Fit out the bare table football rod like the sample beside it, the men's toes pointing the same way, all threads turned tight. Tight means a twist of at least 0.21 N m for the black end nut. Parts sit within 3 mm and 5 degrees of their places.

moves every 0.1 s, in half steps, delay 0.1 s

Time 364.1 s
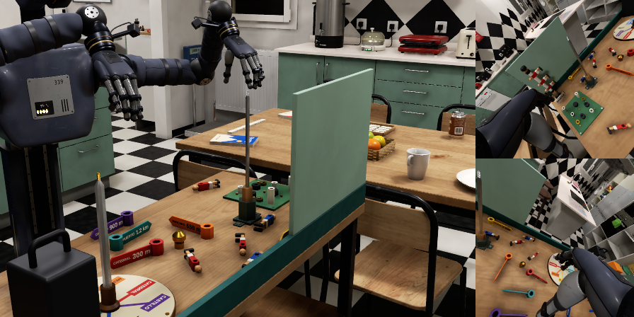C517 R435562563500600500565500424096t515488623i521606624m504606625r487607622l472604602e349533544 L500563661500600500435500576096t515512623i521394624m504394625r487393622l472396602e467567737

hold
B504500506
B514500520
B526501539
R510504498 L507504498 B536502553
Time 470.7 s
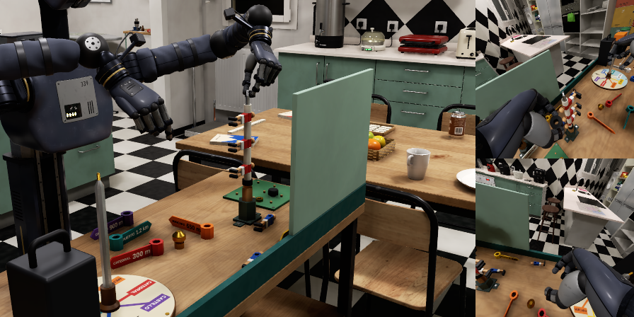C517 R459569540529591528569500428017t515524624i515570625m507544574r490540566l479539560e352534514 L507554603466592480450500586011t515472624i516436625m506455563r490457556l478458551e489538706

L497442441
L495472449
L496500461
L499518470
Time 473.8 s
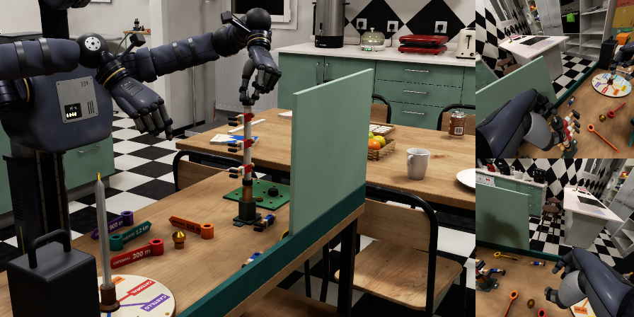C517 R459569540529591528569500428017t515524624i515570625m507544574r490540566l479539560e352534514 L506561589466592480450500586021t515478624i516429626m506456566r490459557l478459552e491537695

Lm500500506r500499505
L505494504l500500503
L512484507r500500503l500500502
L524470515m500500501
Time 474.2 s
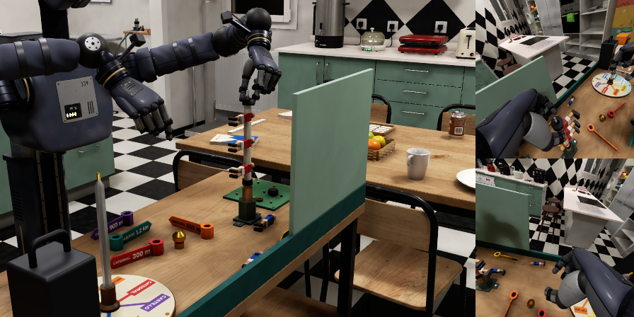C517 R459569540529591528569500428017t515524624i515570625m507544574r490540566l479539560e352534514 L507560590466592480450500586022t515479624i516428626m507456573r490459564l478460557e491537695

L536460522r500500502
L539460525r500501501l501500501
L532468521
L518478512l500501501
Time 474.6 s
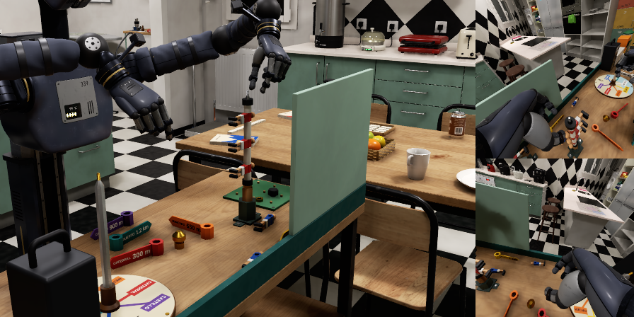C517 R459569540529591528569500428017t515524624i515570625m507544574r490540566l479539560e352534514 L514552594466592480450501586022t515479624i516428626m507456574r490460566l479460559e490535695

L507490504
hold
hold
hold
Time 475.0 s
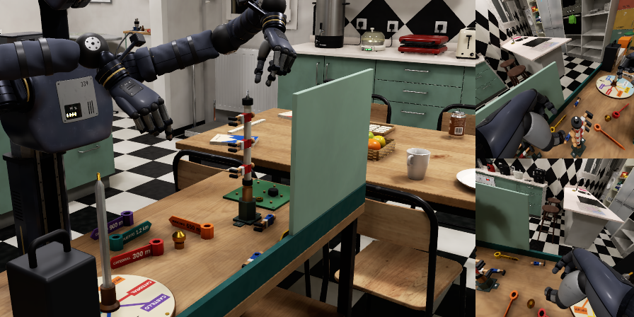C517 R459569540529591528569500428017t515524624i515570625m507544574r490540566l479539560e352534514 L516550595466592480450500586022t515479624i516428626m507456574r490460566l478461560e490535694

Lt500501500i499498500l501500500
Lt500508501i499490501
Lt500520502i499478501
Lt500528500i500472499
Lt501524497i501478497
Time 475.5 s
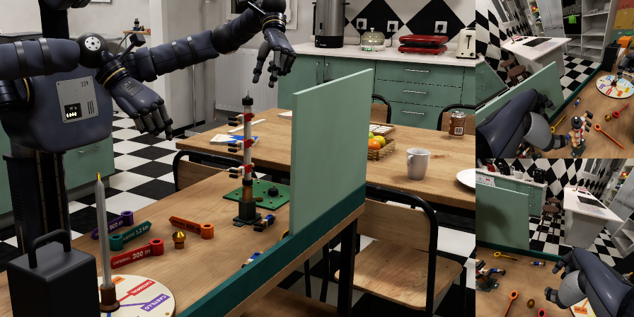C517 R459569540529591528569500428017t515524624i515570625m507544574r490540566l479539560e352534514 L516550595466592480450500586053t515499626i514406626m507456574r490460566l479461560e490535694

hold
hold
hold
hold
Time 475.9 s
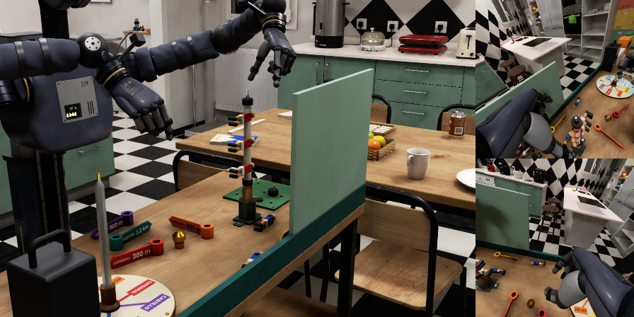C517 R459569540529591528569500428017t515524624i515570625m507544574r490540566l479539560e352534514 L516550595466592480450500586071t516511623i515395624m507456574r490460566l479461560e490535694

L501522508501504498500t500487501i500508501
L503548515501508498500t500484500i500511502
L504576524501514498500t500485496i500513500e504534527
L503596531500518497500t500489490i500513492e503540534
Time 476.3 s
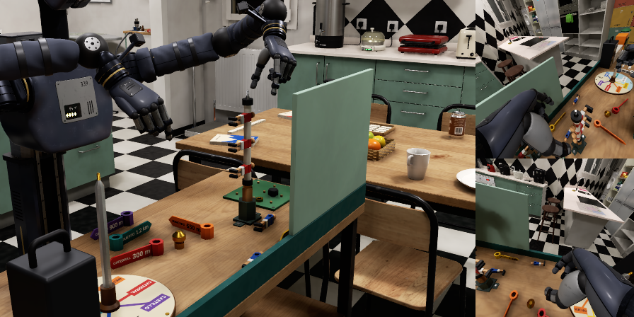C517 R459569540529591528569500428017t515524624i515570625m507544574r490540566l479539560e352534514 L516557597466592482453500588053t516498624i515404625m507456574r490460566l479461560e491538696

L503606534500520497500t500488484i500512487
L503606534500520497500t501489487i501511484
L503606534501520496500t501488492i501510490
L502606533501520496500i501510495
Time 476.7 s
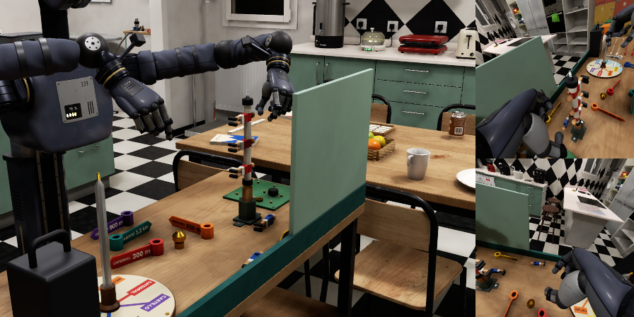C517 R459569540529591528569500428017t515524624i515570625m507544574r490540566l479539560e352534514 L517583605466593488469501595027t517481607i516423608m507456574r490460566l479461560e491551704

L503606534500520497500t499499499i500503498e498540519
L503606534501520498500t499500500i500503500e499536514
L503606534503520497500t500499500e495538512
L502608533501520496500e496540507
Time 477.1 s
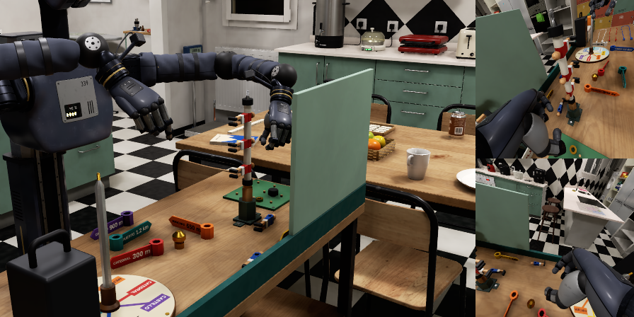C517 R459569540529591528569500428017t515524624i515570625m507544574r490540566l479539560e352534514 L517603612466594493482501598021t516479606i517428607m507456574r490460566l479461560e491557707

L502606533501520496500t500500499i500502500
L503602534501518496500t500497499i501505498m500500498r500499498l500500498
L501584527501516498500t500499500i500501500m500501500r500499500l500499500
L500560518501512498500i500499501m500500501r500500501l500500501
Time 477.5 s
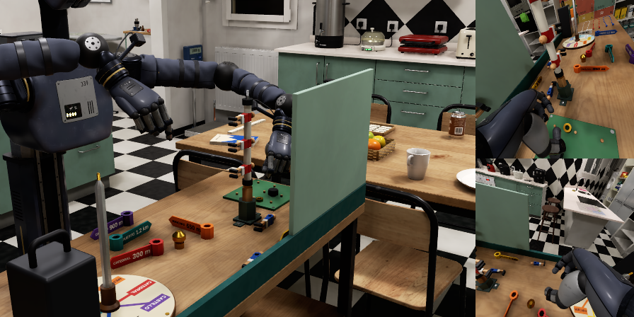C517 R459569540529591528569500428017t515524624i515570625m507544574r490540566l479539560e352534514 L518627620468595499497500600016t517476606i517433607m507456573r490460565l479461559e490568708

L501528508l500500501
L500508503
hold
hold
L494512495
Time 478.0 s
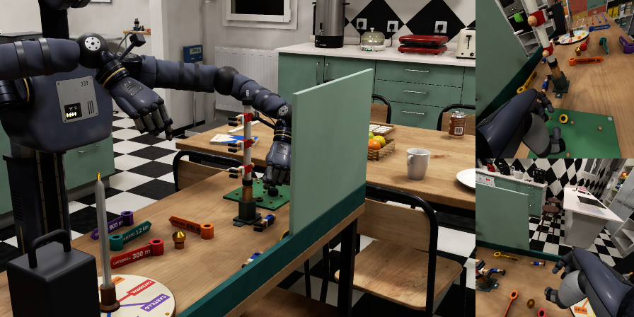C517 R459569540529591528569500428017t515524624i515570625m507544574r490540566l479539560e352534514 L518631621469595500500500600018t517476606i517431608m507456574r490460566l479461560e490570707

L485524490
L479534488
L480536489t501496501i501505500
L488534493
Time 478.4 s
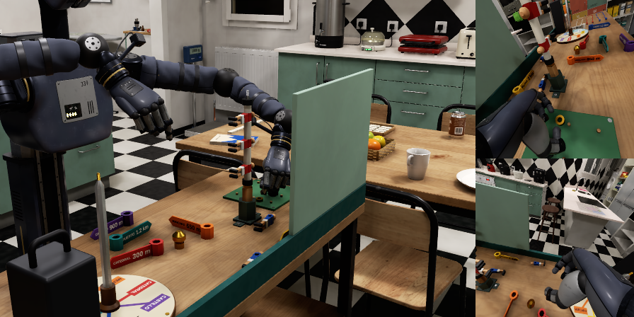C517 R459569540529591528569500428017t515524624i515570625m507544574r490540566l479539560e352534514 L516636619469595500500500600018t517476606i517431608m507456574r490460566l479461560e490572707

L495526496t501496500i501505500e501506493
L498514499i500505500
Lt500498500i500505500
Lt500502500i500501500
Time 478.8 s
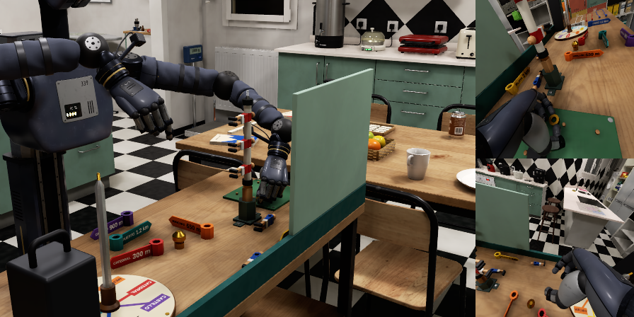C517 R459569540529591528569500428017t515524624i515570625m507544574r490540566l479539560e352534514 L514641618469595500500500600010t518472607i518437608m507456574r490460566l479461560e490574705

Lt499500499i500502499m500500499r500500499
L500498500t500496498i501504497m500500497r500500497l500500497
L500482500t500494498i501505497l501500497
L500460500m500500497r500500497
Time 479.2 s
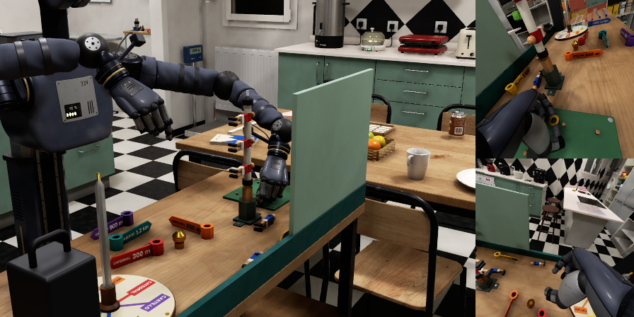C517 R459569540529591528569500428017t515524624i515570625m507544574r490540566l479539560e352534514 L514641618469595500499500600010t517472606i518439608m507456573r490460565l479461559e490574706

L504430495t500494498i501507497m500500497r500500497l501499498
L509406489m500500497r500500497l501500498
L513392485m500500497r500500497l500500498e508456494
L512390482m500500497r500500497l500500498e509456486
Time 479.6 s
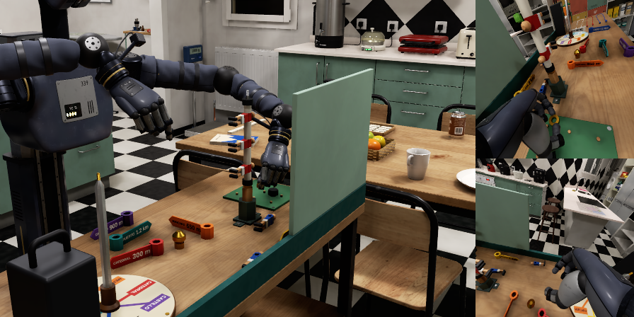C517 R459569540529591528569500428017t515524624i515570625m507544574r490540566l479539560e352534514 L515625617469595499499500600008t518470607i518438608m507456569r490460561l479460555e491566706

L514390480e508460481
L514390480m500500497r500499498l500499498e509458476
L514392480e507456472
L514392480e506458471
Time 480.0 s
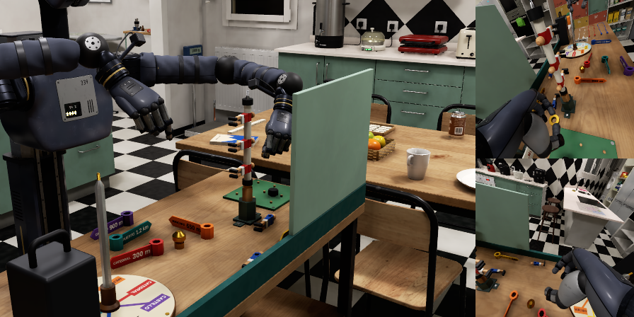C517 R459569540529591528569500428017t515524624i515570625m507544574r490540566l479539560e352534514 L518604613469595500499500600008t518470607i518438608m507456566r491460558l479460553e492559703

L517390480m500499498r499499499l500499499e506456461
L514392480e504452457
L508394478e500454459
L500398474r500499499l500499499e499454457
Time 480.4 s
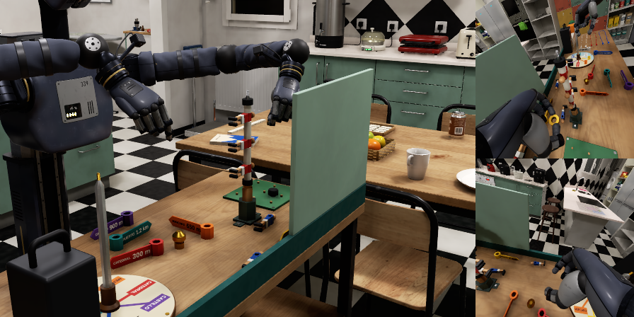C517 R459569540529591528569500428017t515524624i515570625m507544574r490540566l479539560e352534514 L521577608469595500499500600008t518470607i518438608m507455563r490459557l478459552e493547693

L487408471e496456461
L471416466e494458466
L453424459
L442436454
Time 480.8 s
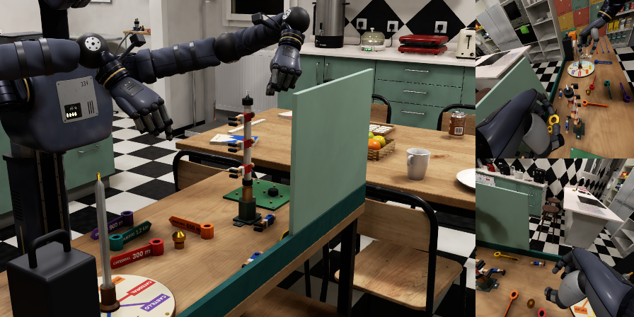C517 R459569540529591528569500428017t515524624i515570625m507544574r490540566l479539560e352534514 L517558601469595500499500600009t518470607i518438608m507455563r490458556l478458551e492538686

L445462457
L455486460
L472510464
L486522470
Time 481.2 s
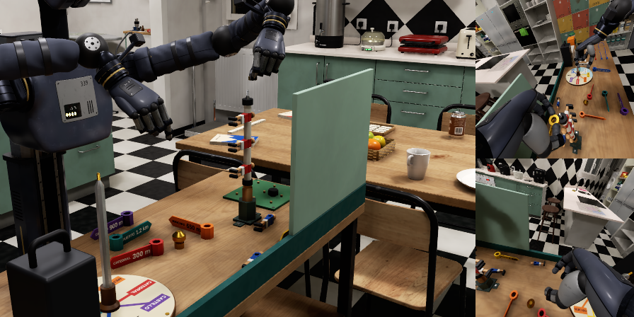C517 R458569540529591528569500428017t515524624i515570625m507544574r490540566l479539560e352534514 L507551593469595500500500600009t518470607i518438608m507455563r490458556l478458551e491535683

L494518485
L498506496
hold
hold
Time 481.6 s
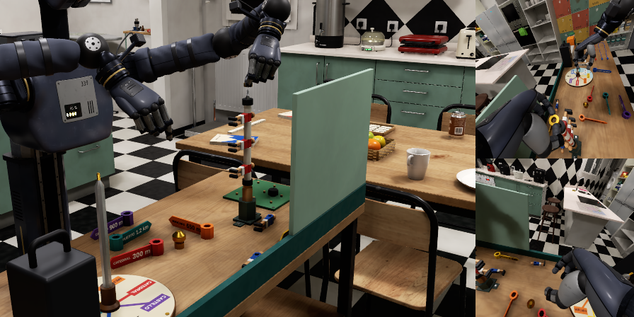C517 R459569540529591528569500428017t515524624i515570625m507544574r490540566l479539560e352534514 L505554589469595500500500600009t518470607i518438608m507455563r490458556l478458551e492537681

L500516500e499502507
L500532500e502508510
L500536500
L500532500
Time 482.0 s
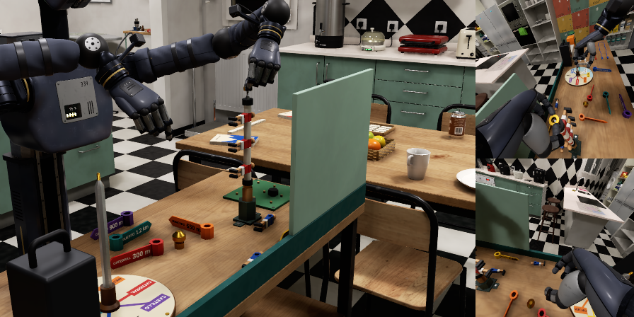C517 R459569540529591528569500428017t515524624i515570625m507544574r490540566l479539560e352534514 L505557589469595500499500600009t518470607i518438608m507455563r490458556l478458551e492538682

L500522500
hold
hold
hold
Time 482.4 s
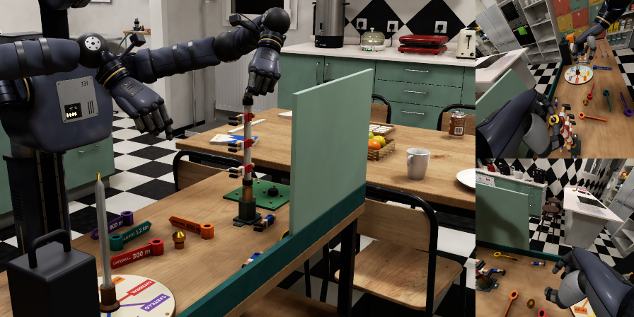C517 R459569540529591528569500428017t515524624i515570625m507544574r490540566l479539560e352534514 L505562589469595500499500600008t518470607i518438608m507455563r490458556l478458551e492540683

Lt500496498i501506498r500499500
Lt500499499i500502499
Lt500501500i500499500r500501500
Lt500503500i500498500r500501500
Lt500504501i500497500
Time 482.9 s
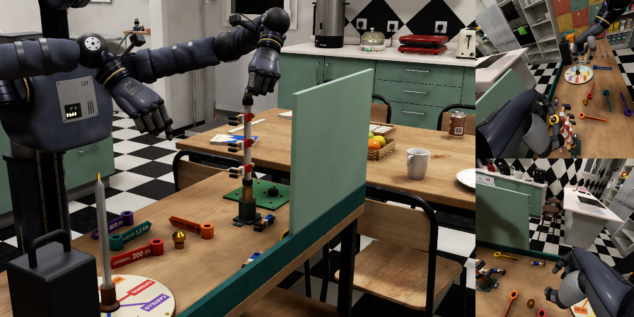C517 R459569540529591528569500428017t515524624i515570625m507544574r490540566l479539560e352534514 L505562589469595500499500600010t518471607i518437608m507455563r490458556l478458551e492540683

Lt499505502i499496500
Lt499504500i499494500m500501505r500500503l500502503
Lt499502499m500501506r500501503l501503505
Li500498499m500500506r500501507l500501503
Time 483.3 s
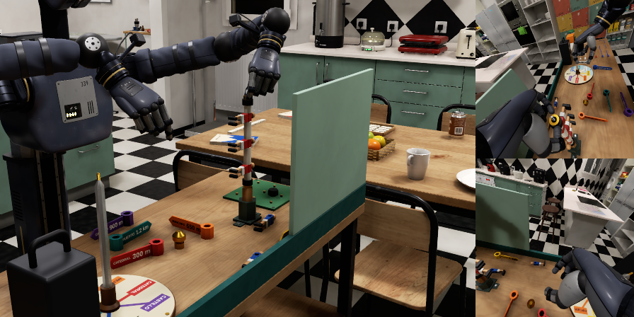C517 R459569540529591528569500428017t515524624i515570625m507544574r490540566l479539560e352534514 L505562589469595500499500600017t517476608i517432608m507455564r490458557l478458552e492540683

Lm500500506l501502503
L500498500m500501505r500500504l501502503
L510488500r500500502l501501503
L521476499m500500502r500500502
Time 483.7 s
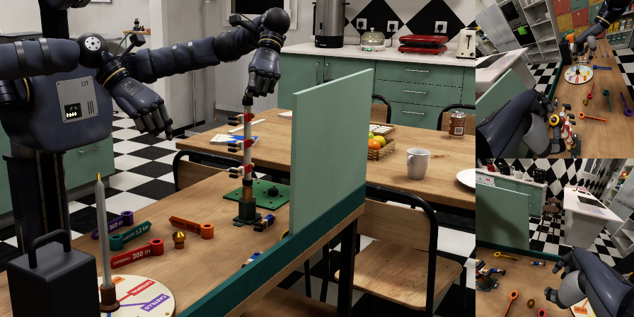C517 R459569540529591528569500428017t515524624i515570625m507544574r490540566l479539560e352534514 L505562589469595500499500600018t517476607i517430607m507456572r490460564l479462557e492540683

L536464501
L546458501l500500501
L541462500
L531474500
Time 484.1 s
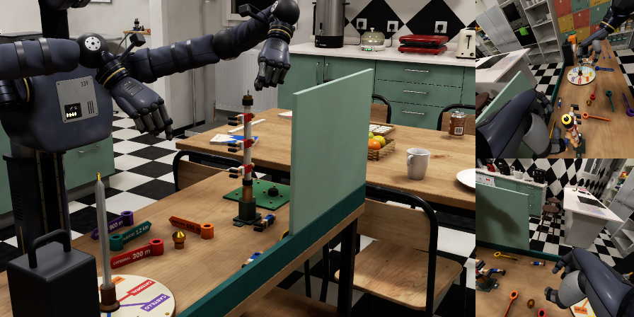C517 R459569540529591528569500428017t515524624i515570625m507544574r490540566l479539560e352534514 L512555589469595500499500600018t517476607i517430607m507456574r490460566l479461558e491537677

L516486500l500499501
hold
hold
L502500501
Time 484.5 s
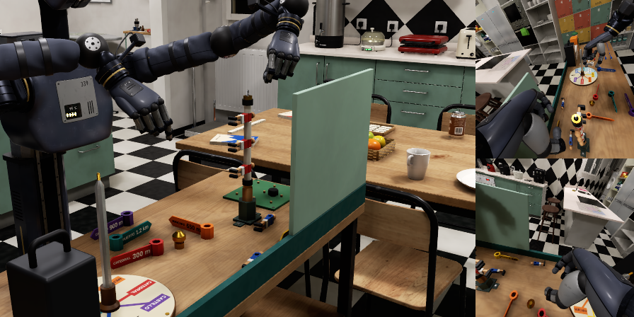C517 R459569540529591528569500428017t515524624i515570625m507544574r490540566l479539560e352534514 L516551589469595500500500600018t517476607i517430607m507456574r490460566l479461559e490535672

hold
hold
hold
Lt501502504i500496506m499500504
Lt501511513i500485515m498495522
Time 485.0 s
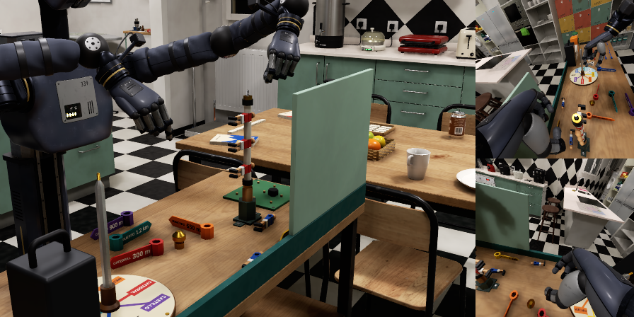C517 R459569540529591528569500428017t515524624i515570625m507544574r490540566l479539560e352534514 L517552589469595500499500600018t517476607i517430607m507456574r490460566l479461560e490535672

Lt500524517i503473517m498472544
Lt499531511i505472509m501449543
Li503487501m503448525
Lt498511499i504493499m501464506
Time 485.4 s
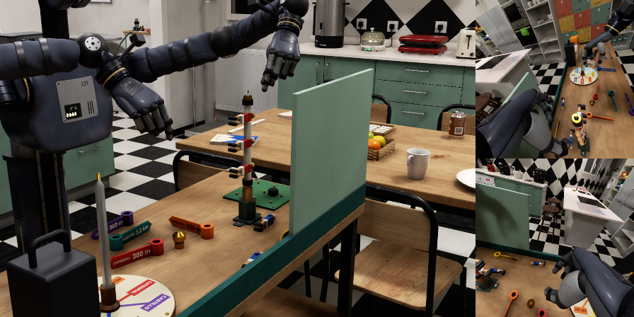C517 R459569540529591528569500428017t515524624i515570625m507544574r490540566l479539560e352534514 L517552589469595500500500600082t517505625i521398625m506419624r490460566l479461560e490535672

Lt498504499m500483500
hold
L499502502500498500500t500496501i501503500m500505500
L501514511500488500500t500488501i500511500m500512500
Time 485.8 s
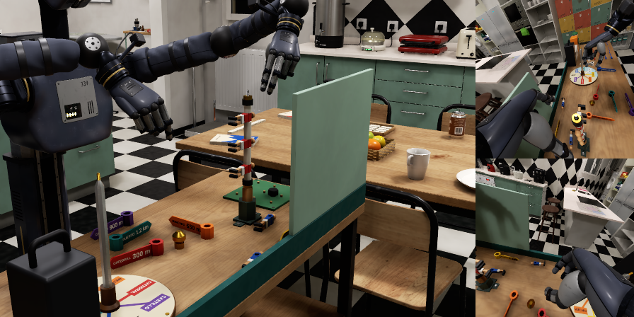C517 R459569540529591528569500428017t515524624i515570625m507544574r490540566l479539560e352534514 L517552589469595500500500600096t515512623i523396625m506394625r490460566l479461560e490535672

L501530524501474498500t500487501i500510500m500512500e508508569
L503550541504456498500t500489500i500507499m500512500
L502566554506442499500t500489500i500509499m500512500
L500574557504436498500t500488500i500511500m500512500
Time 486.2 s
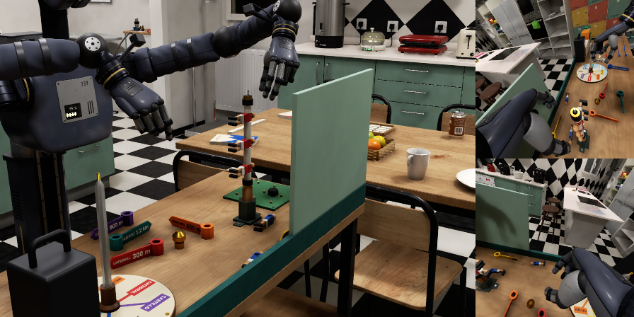C517 R459569539529591528569500428017t515524624i515570625m507544574r490540566l479539560e352534514 L517558594470595496481498598074t515498625i524408626m506408625r490460566l479461560e492537685

L498574556504436498500t500489500i500511500m500512500
L497572554506436499500t500490500i500510500m500505500e480506584
L498572556506436499500t500498500i500505500m500505500e481502564
L498574556507436498500t500498500i500504500m500503500
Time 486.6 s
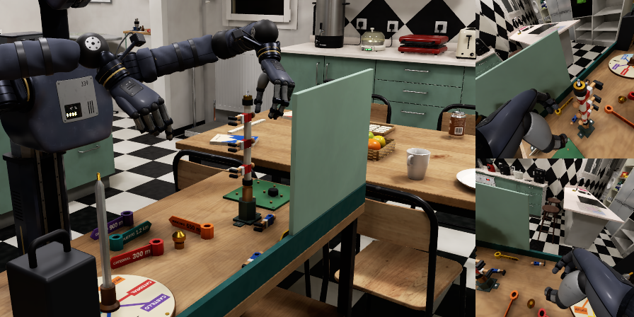C517 R459569540529591528569500428017t515524624i515570625m507544574r490540566l479539560e352534514 L518576607477596485433495574045t515483625i523423626m506422625r490460566l479461560e488540711

L500574554507436498500m500502500
L500574554506436499500t500493499i500504499m500503499r500500499l500500498
L501574555506434499500t500499500i500501500m500501500r500500501l500501500
L501574555507434498500t500499500i500499500r500500501
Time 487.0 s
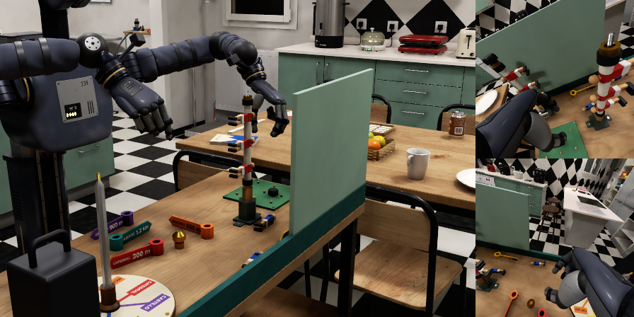C517 R459569540529591528569500428017t515524624i515570625m507544574r490540566l479539560e352534514 L518590618485597481409494540040t515481625i523426625m506425625r490460565l479461559e486543717

L501574552507434498500t500501500l500500501e504510495
L500572547507436498500e510510482
L501570543507436498500e514512473
L501566530506434499500e520512457
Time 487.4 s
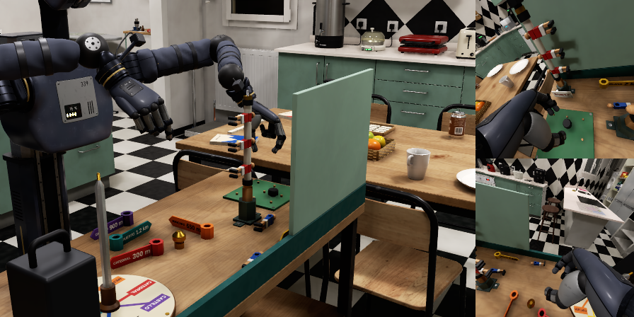C517 R459569540529591528569500428017t515524624i515570625m507544574r490540566l479539560e352534514 L518608630498598481401495487040t515480624i523425625m506426625r490460566l478461560e487547715

L501562514506434499500e525510435
L502556494507436498500
L501550480507438498500
L499538473504450498500
